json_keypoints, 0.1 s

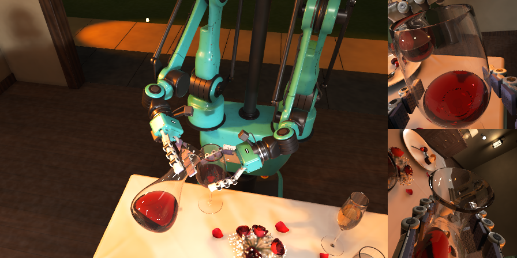R 516 -148 1029, 80 56 -24, 53 -44 73, 49. L 429 -101 912, 40 -86 -32, -91 -42 0, 95. Camera 1038 0 1654, -72 -17 -67, -21 98 -2
{"right": {"points": [420.6, -214.8, 1057.5, 497.9, -132.6, 1003.9, 534.4, -163.4, 1054.2]}, "left": {"points": [380.4, 2.3, 950.6, 376.3, -125.2, 912.2, 480.8, -76.2, 912.0]}}

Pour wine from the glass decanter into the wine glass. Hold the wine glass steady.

{"right": {"points": [401.7, -207.5, 1057.4, 489.6, -134.0, 1010.9, 513.2, -154.1, 1062.0]}, "left": {"points": [380.1, 1.8, 950.2, 378.4, -124.5, 911.4, 478.5, -77.5, 911.8]}}
